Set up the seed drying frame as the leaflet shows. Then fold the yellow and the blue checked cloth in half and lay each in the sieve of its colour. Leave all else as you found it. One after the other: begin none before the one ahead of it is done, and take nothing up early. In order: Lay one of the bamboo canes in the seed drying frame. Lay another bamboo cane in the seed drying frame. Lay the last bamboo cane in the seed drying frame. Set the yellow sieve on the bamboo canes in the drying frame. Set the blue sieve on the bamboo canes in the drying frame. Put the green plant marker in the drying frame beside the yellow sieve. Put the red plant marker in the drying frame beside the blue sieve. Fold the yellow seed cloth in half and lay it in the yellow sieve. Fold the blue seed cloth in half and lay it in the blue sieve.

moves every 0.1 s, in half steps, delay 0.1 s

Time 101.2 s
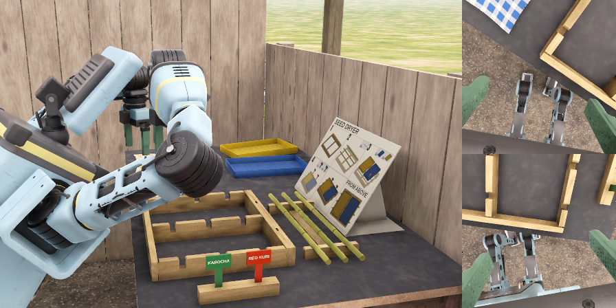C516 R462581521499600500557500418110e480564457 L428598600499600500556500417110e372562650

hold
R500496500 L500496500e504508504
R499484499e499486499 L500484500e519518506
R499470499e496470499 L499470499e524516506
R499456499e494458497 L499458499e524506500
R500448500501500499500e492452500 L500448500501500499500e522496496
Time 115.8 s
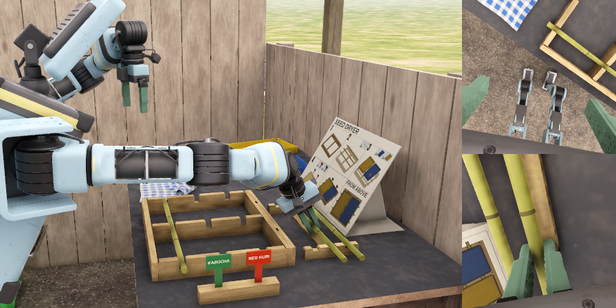C516 R558644564546588510414547481013e486577500 L428567600500600500556500417110e379547648

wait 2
R500488500
R500470500e500476494
R494438500
R481420497500500503500
R447432490498500511500
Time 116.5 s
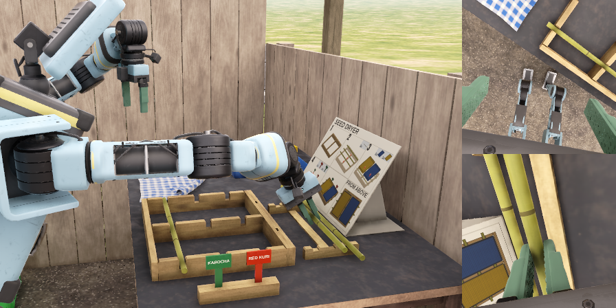C516 R558638564546588510414547481013e487572498 L428567600500600500556500417110e379547648

R414456487495500517500
R394480485495500520500
R386496483495500523500
R382504482495500523500e502480462
R383506483495500523500
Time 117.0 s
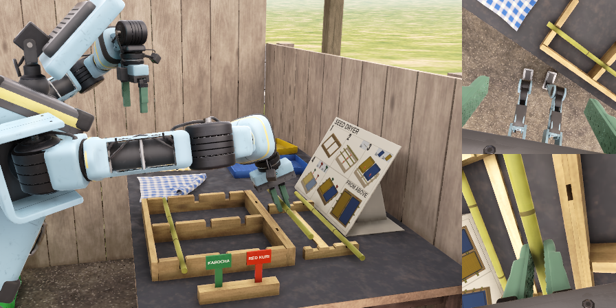C516 R532627560531595507407531479013e488563486 L428567600500600500556500417110e379547648

R380506483495500523500
R380504483494500524500
R382504485494500524500
R383506483495500523500
R390512484495500520500e500496492
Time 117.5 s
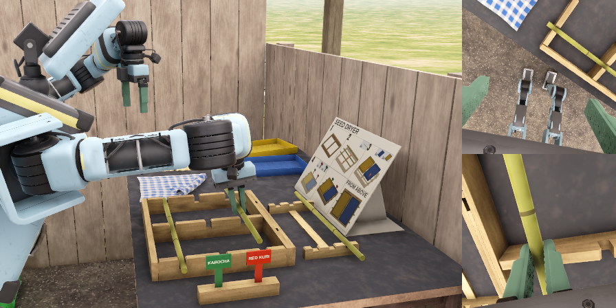C516 R501628555511599503403512478013e488560479 L428567600500600500556500417110e379547648

R402516486495500520500
R439524493
R473530497497500506500
R494520500
hold
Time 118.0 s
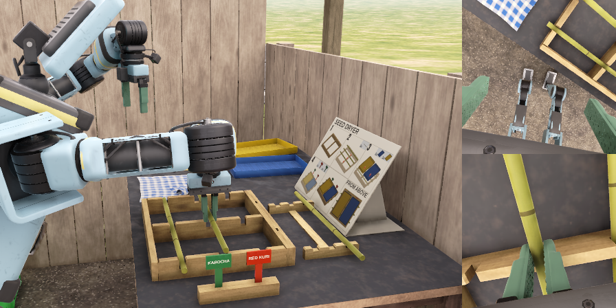C516 R484633553500600500402500478013e488562478 L428567600500600500556500417110e379547648

hold
R500500500
R500502500
R497508500
R496516499
R496524499
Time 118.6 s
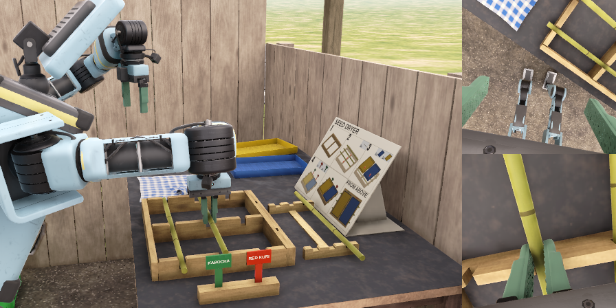C516 R483635553500600500402500478013e489563478 L428567600500600500556500417110e379547648

R497528500
R497528500
R500526500501500501500
R494528497
R491524498
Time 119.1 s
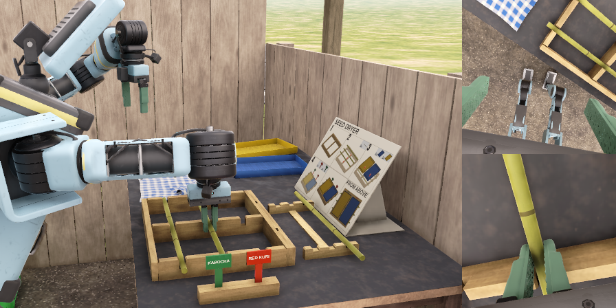C516 R484641553501600500402501478013e489566479 L428567600500600500556500417110e379547648

R493512499
R493504499499500501521
R493502499
hold
hold
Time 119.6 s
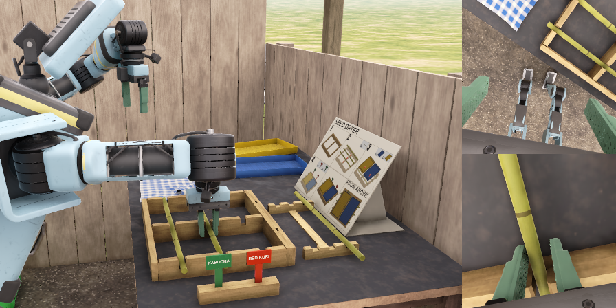C516 R483644553500600500402500478033e489567480 L428567600500600500556500417110e379547648

hold
hold
R500486500
R503470500501500499500
R517448502501500496500
R534436504501500493500e497462494
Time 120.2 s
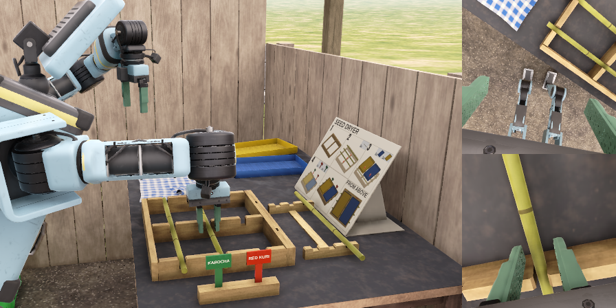C516 R483641553500600500402500478034e489566479 L428567600500600500556500417110e379547648

R567450509502500486500
R596476514505500480500
R611496514506500476500
R611502514506500476500
R611504514504500474500
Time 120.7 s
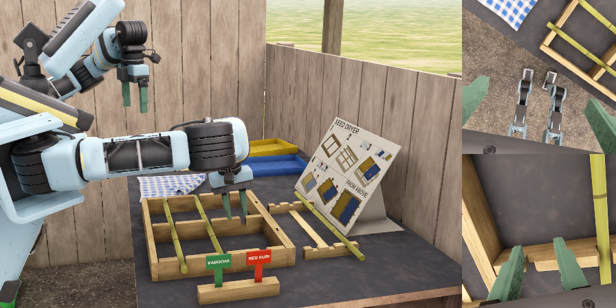C516 R505631556517599504404517478034e488561478 L428567600500600500556500417110e379547648

R611504517506500473500e499504518
R611506517506498473500
R613504516507498474500
R611506514506500476500
R610504516507500474500
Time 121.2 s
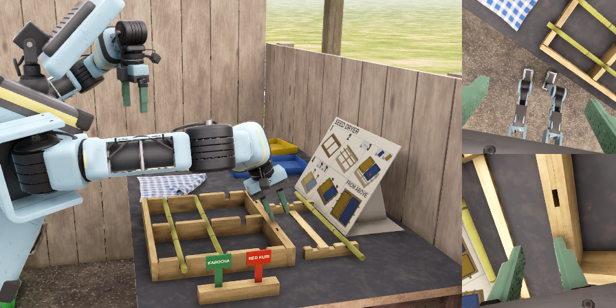C516 R532632559536593509410537479034e488564484 L428567600500600500556500417110e379547648

R604504516506500476500
R593502514505500477500
R567502509505500483500
R543502506502500489500
R520502505
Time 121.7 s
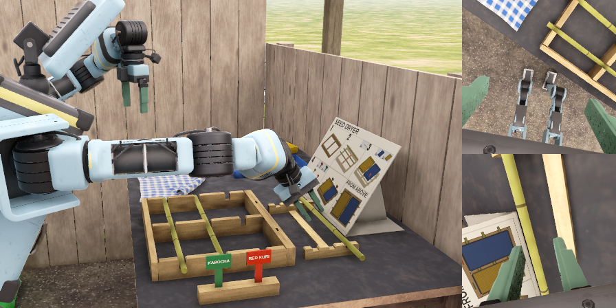C516 R559633563555583513419556482034e488570493 L428567600500600500556500417110e379547648

hold
hold
hold
R507506501
R513514504
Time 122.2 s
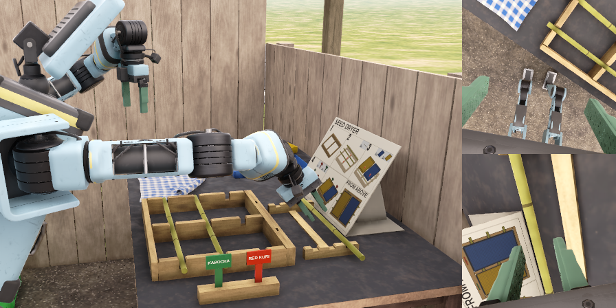C516 R560633563556582513420557482034e487571494 L428567600500600500556500417110e379547648

R520526510
R529534513
R527536511
R523530507
R517522505
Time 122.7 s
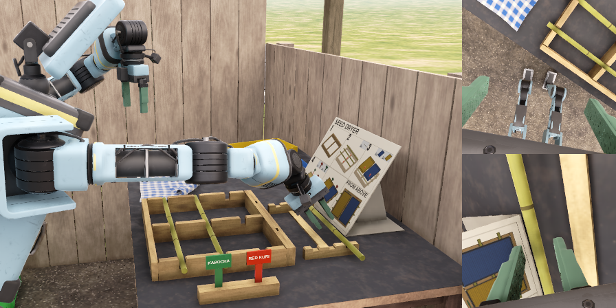C516 R566640566556582513420557482034e485577503 L428567600500600500556500417110e379547648

R510518504500500500490
R506510503
R503506500500502500470
R503502500
hold
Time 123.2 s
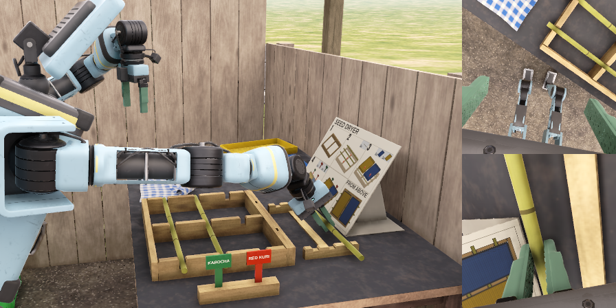C516 R569644566556582513420557483013e482582509 L428567600500600500556500417110e379547648

hold
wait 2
R500490500
R500472500
R496440499
R481422497499500504500
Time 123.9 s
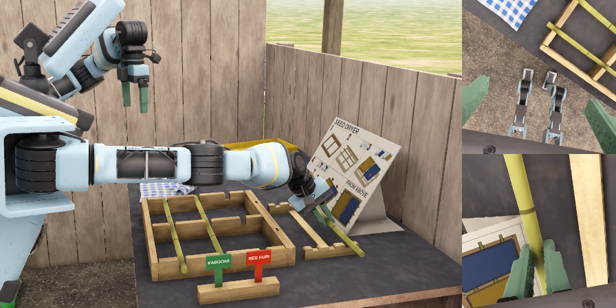C516 R569640567556582512420557483013e483580509 L428567600500600500556500417110e379547648

R447430493497500516500
R413456489496500526500
R393482484494500530500e514456443
R385500484492500533500e508468456
R382508485490500534500e504480463
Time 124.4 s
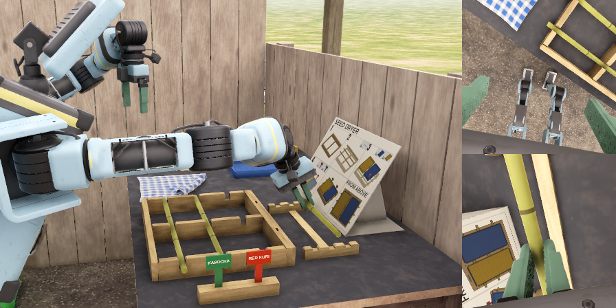C516 R553627564543590510412544481013e487567495 L428567600500600500556500417110e379547648

R380506486492500536500e503486467
R380506483493500534500
R382506485493500534500
R389512486492500533500
R403518488493500529500
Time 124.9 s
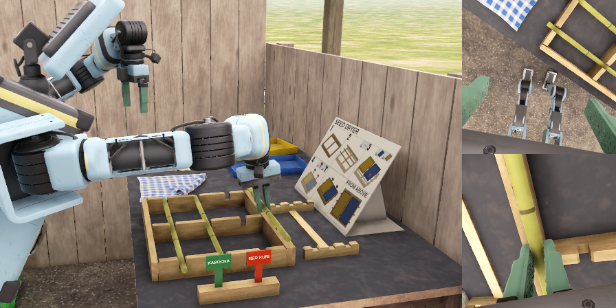C516 R518629560511599503403512478013e488563486 L428567600500600500556500417110e379547648

R439526493497500519500
R473530497
R493520499500500503500
hold
hold
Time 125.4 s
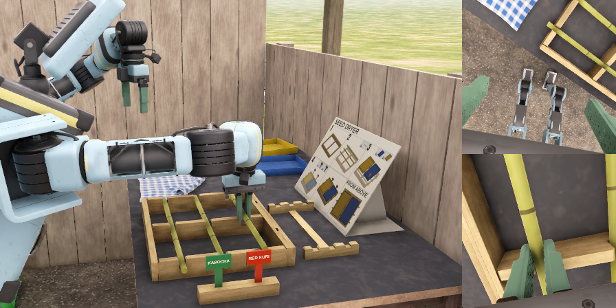C516 R507634558501600500403501478013e489566485 L428567600500600500556500417110e379547648

hold
R503510503
R506518505
R504524504
R503524503499500499500
R501526501
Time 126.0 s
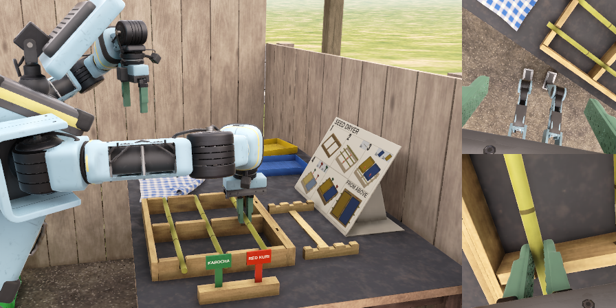C516 R508636559500600500403500478013e489568486 L428567600500600500556500417110e379547648

R501526501
R500522500
R500516500
hold
R500504500500500500521
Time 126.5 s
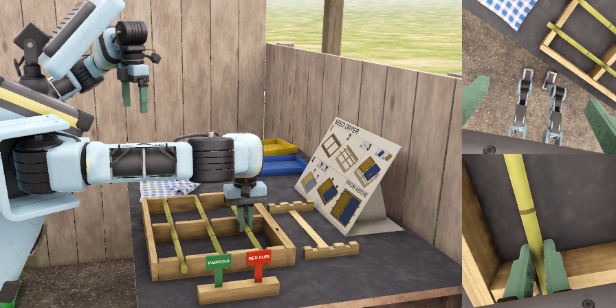C516 R508643559501600500403501478013e489571487 L428567600500600500556500417110e379547648

hold
R500502500
hold
hold
hold
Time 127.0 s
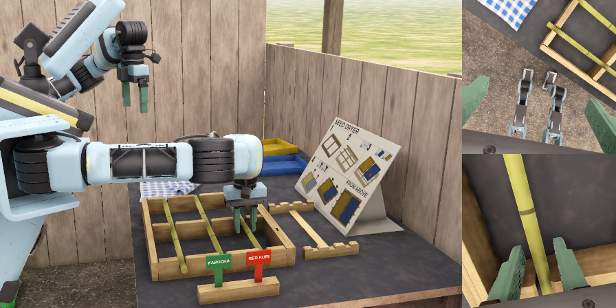C516 R508643559501600499403501478034e489571487 L428567600500600500556500417110e379547648

hold
hold
hold
hold
hold
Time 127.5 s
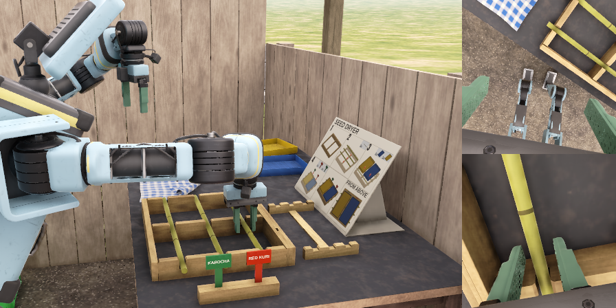C516 R508643559501600500403501478034e489571487 L428567600500600500556500417110e379547648

hold
hold
R500488500
R501472499
R508446491499496499500e499468489
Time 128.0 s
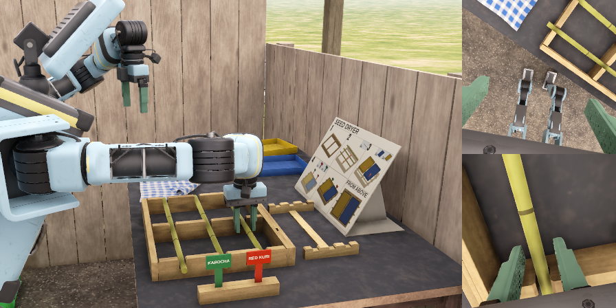C516 R508643559501600499403501478034e489571487 L428567600500600500556500417110e379547648

R520430478496490499500e499460483
R539434457493480496500e498462469
R555454436490472493500
R564468426491468492500
R568476422490468491497
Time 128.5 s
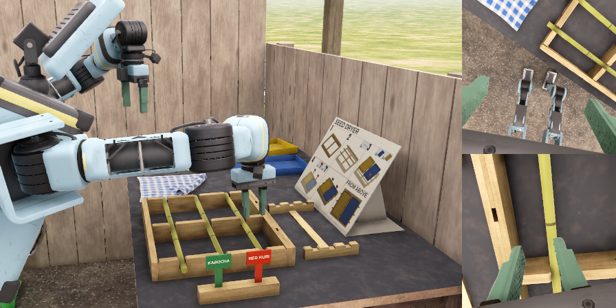C516 R516628550504600496407503465034e488562481 L428567600500600500556500417110e379547648

R568480422490468491500
R568478424487466491497
R568478424487466491500
R568480424490468491500
R568480424490468491500e493492464
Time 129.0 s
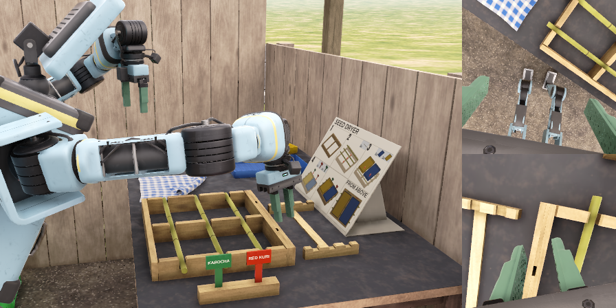C516 R534622530515598489422505437030e488561469 L428567600500600500556500417110e379547648

R568478424490466491500e493490464
R566478425490466491497e493492466
R566480425490468491500
R567480426487466491500
R567480426487466491500
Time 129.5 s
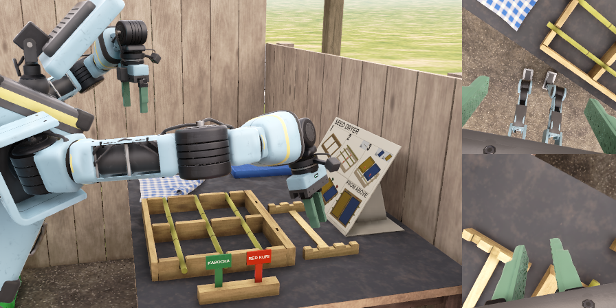C516 R550617512526596488443505418027e486559459 L428567600500600500556500417110e379547648

R563480430490468491500
R556482438491472492500
R542486454494480495500
R524492473496488496500
R512496489497494497500
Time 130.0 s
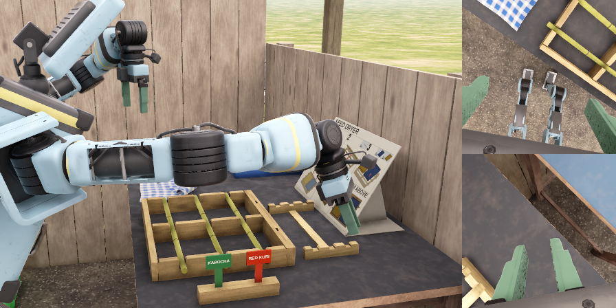C516 R567612493537592488468501405027e484560454 L428567600500600500556500417110e379547648

hold
hold
hold
B501501502
B506504506
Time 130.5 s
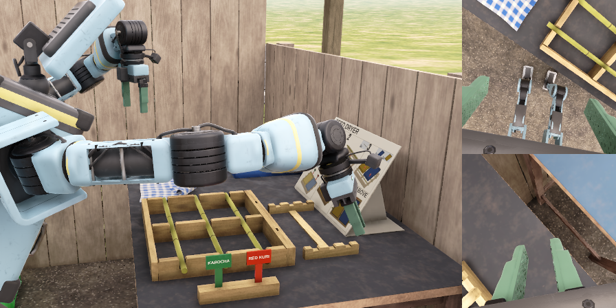C516 R569611491539591488472500404027e484560454 L428567600500600500556500417110e379547648

B512509513
B518514520
R500500506 B524518527
B530522532
B535527538
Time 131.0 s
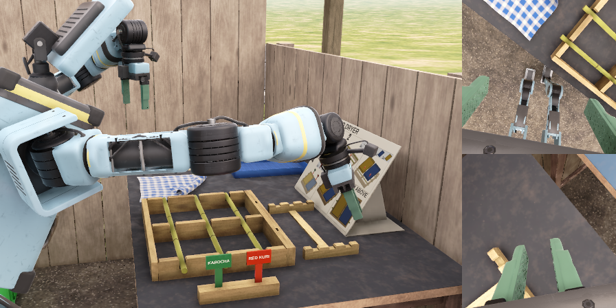C516 R574611516540591491478500402027e491560470 L426567615500600500562500421110e374547658

B539531543
B542534548
B545536552
L499500501 B548538554
B550539556
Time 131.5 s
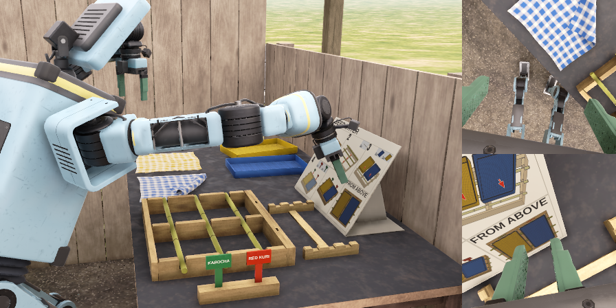C516 R578611574541591497494500400027e504560519 L417567649500600500573500432110e358547685

B550541557
B551541558
B550541558
B549540556
B547538554
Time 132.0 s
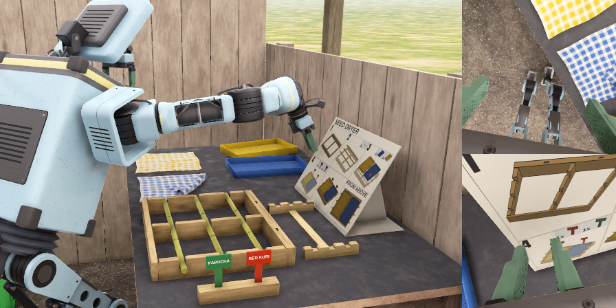C516 R570611654540591506515500401027e509560584 L397567693500600500586500449110e331547716

B545535551
B542532547
B538530542
B533526537
B528522531
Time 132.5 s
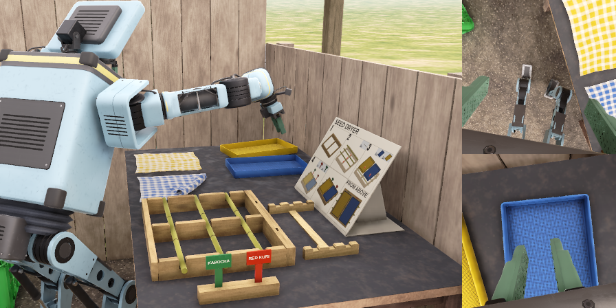C516 R547611725539591513534499406027e502560640 L369567730500600500594500467110e303547737

B523517525
B517512519
B511508513
hold
hold
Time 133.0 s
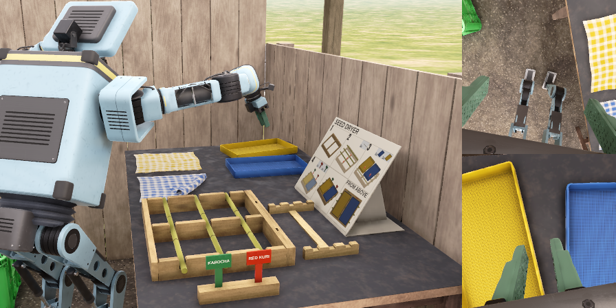C516 R535611751537591516541499409027e495560666 L357567742500600500597500474110e289547745

hold
hold
hold
hold
hold
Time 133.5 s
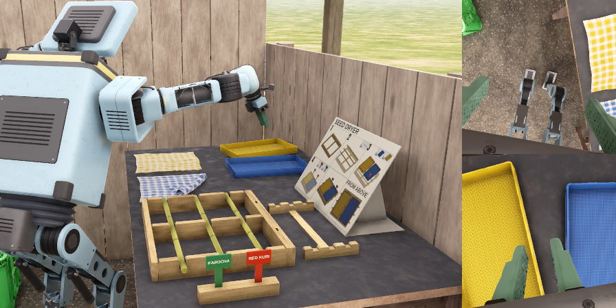C516 R535611750537591516541500409027e495560666 L357567741500600500597500474110e289547745

hold
hold
hold
R496508504
R491518510500498500500
R483530519500496500500
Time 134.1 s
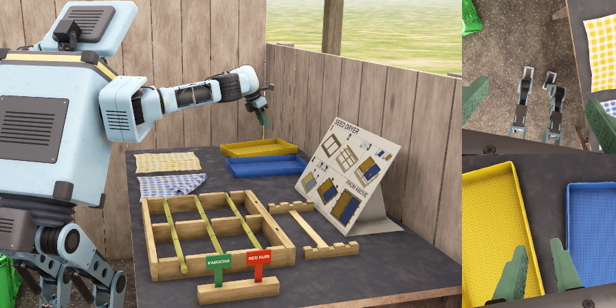C516 R535612750537591516541500409027e495560667 L357567741500600500597500474110e289547745

R474538525500494500500
R477534522
R487524515500498500500
R495510506
hold
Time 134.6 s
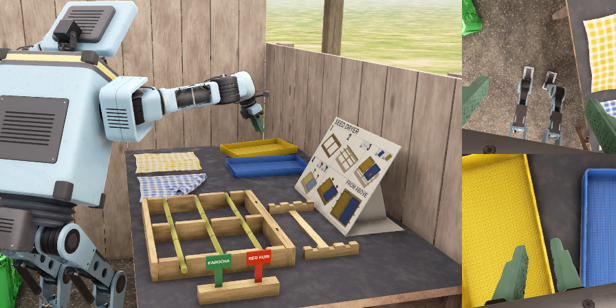C516 R530620755537591518544499410027e494563671 L357567741500600500597500474110e289547745

R500500500
hold
R500502500
R504510501
R509522502
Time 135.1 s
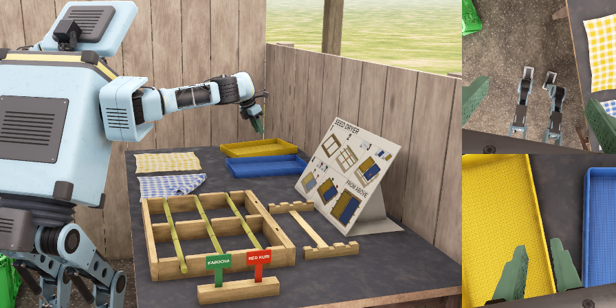C516 R530620756537591518544500410027e494563671 L357567741500600500597500474110e289547745

R516542506
R523560510
R526570510
R525568509
R520556507
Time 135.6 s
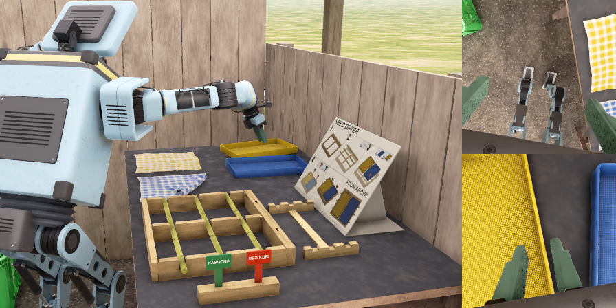C516 R534630757537591517544499410027e492569675 L357567741500600500597500474110e289547745

R516542506
R512530505
R510524504500500500491
R504514504
R503506503500500500491
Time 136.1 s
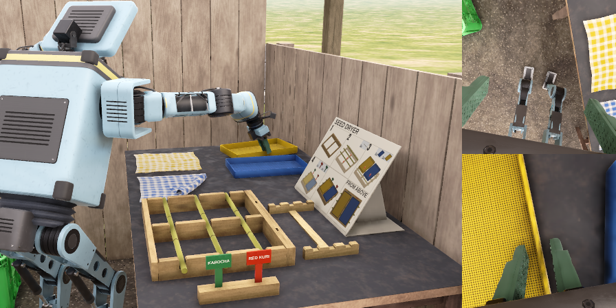C516 R539643759537591518544500410019e488576681 L357567741500600500597500474110e289547745

hold
R500502500501500501490
R500502500
R500502500500500500500
hold
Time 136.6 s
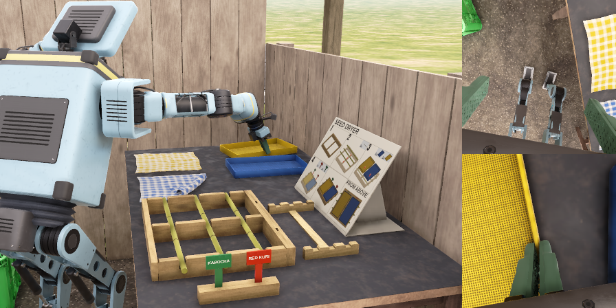C516 R539644759536591518544501410003e488577681 L357567741500600500597500474110e289547745

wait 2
R500490500
R500474500
R500444500
R496420496500498500500
R477412484500492500500
R456422468501484501500
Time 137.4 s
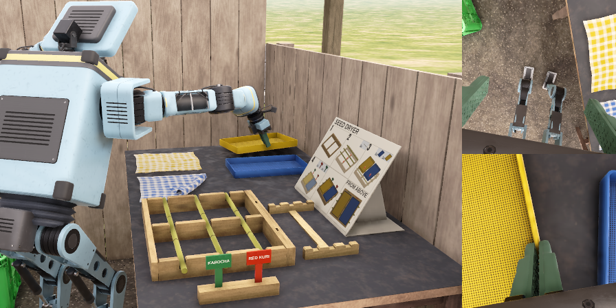C516 R539634759537591518544500410003e490571679 L357567741500600500597500474110e289547745

R441450455501476501500e542462412
R429476447501472501500
R421496442499470501500
R416502440499468501500
R413504438500468500500
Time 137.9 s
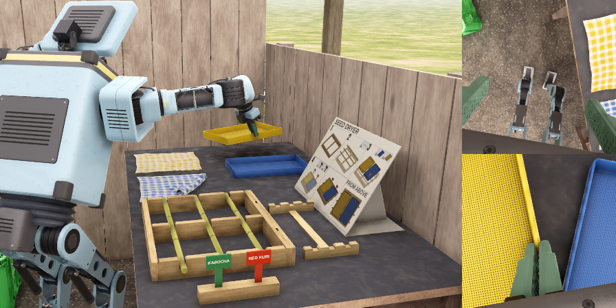C516 R522622747532591526563500422003e499564657 L357567741500600500597500474110e289547745

R413502438501468501500
R418504439500468503500
R424504444499470501500
R441502458499478501500
R462502474499486501500
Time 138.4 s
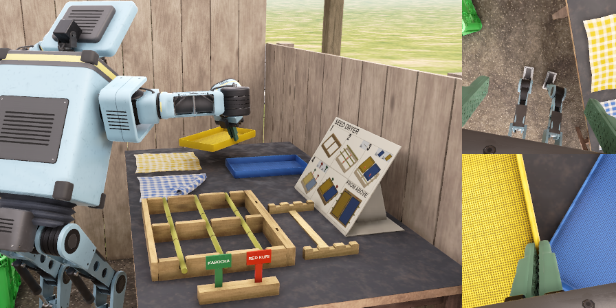C516 R500623731523591534583500444003e503567637 L357567741500600500597500474110e289547745

R481502488
R493502496
R499500499501500501500
hold
R500500500
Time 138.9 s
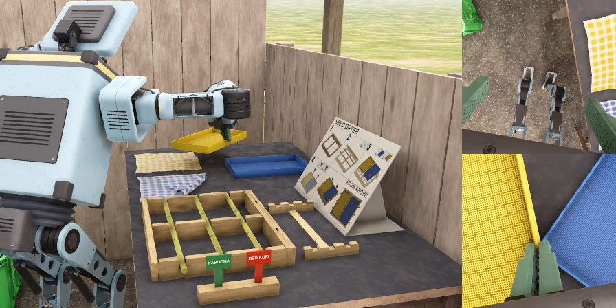C516 R495623727521591535586500449003e503568634 L357567741500600500597500474110e289547745

B498500496
B494501486
B488502474
B483504463
B478505454
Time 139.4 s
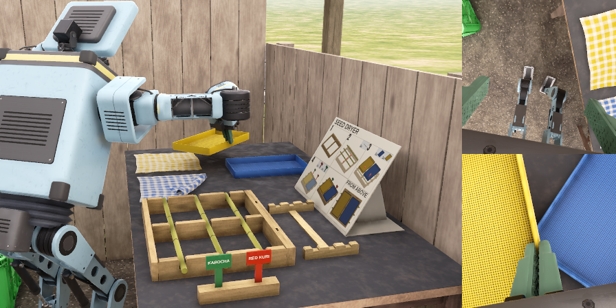C516 R498623720522591534584500446003e502568626 L361567739500600500595500470110e292547746

B474506444
B470507436
B468508430
B466508425
B465509422
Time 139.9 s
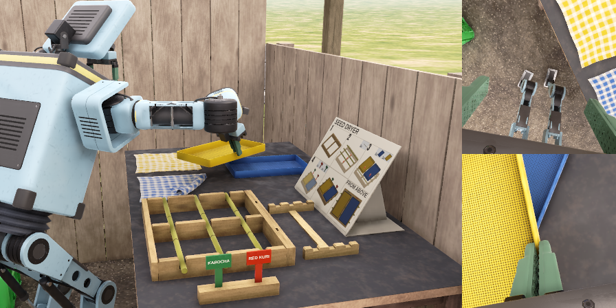C516 R505623674529591529570500429003e489568582 L375567722500600500587500450110e310547744

B464509421
B464509421
B465509423
B467508428
B469507433
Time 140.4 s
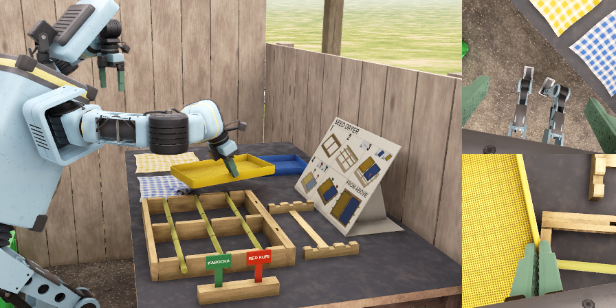C516 R500623612536591520547500412003e458568528 L389567695500600500569500427110e333547735

B472506440
B476505448
B481504458
B486503468
B491502479
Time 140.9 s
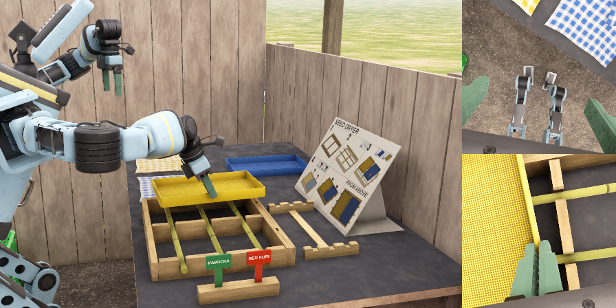C516 R485623569539591512527500404003e426568496 L394567674500600500552500415110e348547725

B496501491
hold
hold
hold
hold
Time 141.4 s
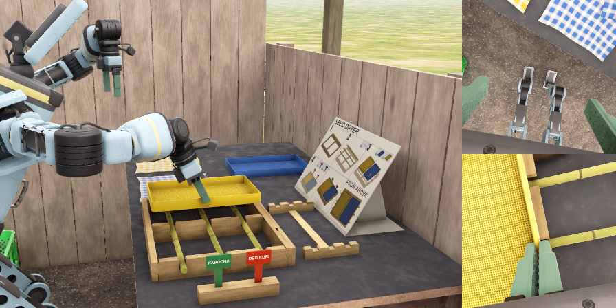C516 R481623563540591510524500403003e420568492 L395567671500600500549500413110e350547723

hold
R501510501506500500500
R504524504508502500500
R504536504513502498500
R505538507513502498500
